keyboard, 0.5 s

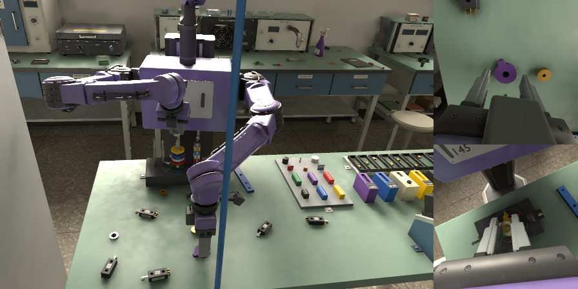R -103 514 965, 5 87 50, 99 0 -11, 22. L -1 664 618, 0 100 0, -12 0 99, 55. Base. Camera 698, 3 51 86, 100 -5 0

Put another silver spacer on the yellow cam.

R> d1 f5 x22 L> d1 f3 w1
